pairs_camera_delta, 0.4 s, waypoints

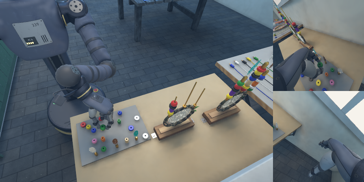R -519 71 354, -2 63 77, 41 71 -57, 96, tips 15 -12 123, 21 106 124, 4 106 125, -13 107 122, -28 104 102. L -128 135 539, -5 86 50, -100 -8 4, 9, tips 15 -30 124, 15 -63 125, 7 -44 65, -10 -41 58, -21 -40 52. Base. Camera 1362, 2 -63 -77

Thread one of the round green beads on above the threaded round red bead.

R: position x=+0 y=+0 z=+0 thumb thumb_x=+0 thumb_y=+0 thumb_z=+0 | L: position x=+83 y=-56 z=-23 rotation rx=+0.1 ry=+0.6 rz=+0.8 grip=-9 thumb thumb_x=+1 thumb_y=-8 thumb_z=-2 index index_x=+1 index_y=+8 index_z=-2 middle middle_x=+0 middle_y=-1 middle_z=-3 ring ring_x=+0 ring_y=-2 ring_z=-2 little little_x=+0 little_y=-1 little_z=-1 | base forward=+0 left=+0 turn_left=+0.0
